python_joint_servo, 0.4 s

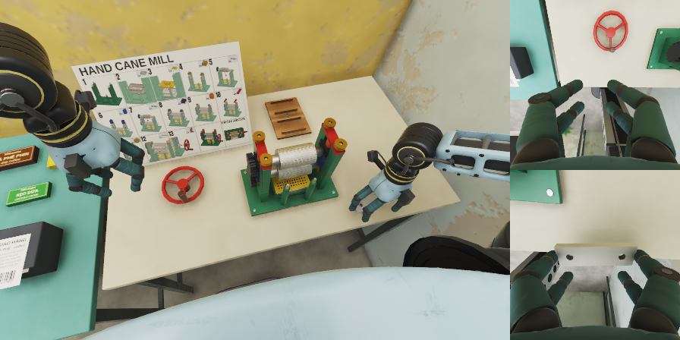R joints 66 93 -102 127 -107 69 -58, 263 -372 67, -17 -1 -99, 8 -100 0, 99, tips 18 -56 130, 19 59 130, -19 43 132, -19 -42 132. L joints 96 57 -87 129 -83 94 -18, 362 168 275, -1 1 -100, 0 -100 -1, 32, tips 19 24 131, 19 -24 131, -19 -24 131, -19 24 131. Torso joints 765. Base. Camera 117 -17 648, 48 -12 -87, -23 -97 0
right.servo_j([1.149, 1.628, -1.778, 2.208, -1.861, 1.203, -1.012])
right.gripper.move(0.099)
right.move_thumb(0.018, -0.056, 0.130)
right.move_index(0.019, 0.059, 0.130)
right.move_middle(-0.019, 0.043, 0.132)
right.move_ring(-0.019, -0.042, 0.132)
left.servo_j([1.675, 0.988, -1.527, 2.251, -1.441, 1.641, -0.307])
left.gripper.move(0.032)
left.move_thumb(0.019, 0.024, 0.131)
left.move_index(0.019, -0.024, 0.131)
left.move_middle(-0.019, -0.024, 0.131)
left.move_ring(-0.019, 0.024, 0.131)
torso.move(0.765)
base.move(0.000, 0.000, 0.000)

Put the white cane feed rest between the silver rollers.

right.servo_j([1.321, 1.638, -1.511, 2.395, -1.586, 1.561, -0.871])
right.gripper.move(0.084)
right.move_thumb(0.018, -0.051, 0.131)
right.move_index(0.019, 0.050, 0.132)
right.move_middle(-0.019, 0.050, 0.132)
right.move_ring(-0.019, -0.049, 0.132)
left.servo_j([1.674, 0.987, -1.527, 2.248, -1.442, 1.641, -0.308])
left.gripper.move(0.033)
left.move_thumb(0.019, 0.025, 0.131)
left.move_middle(-0.019, -0.023, 0.131)
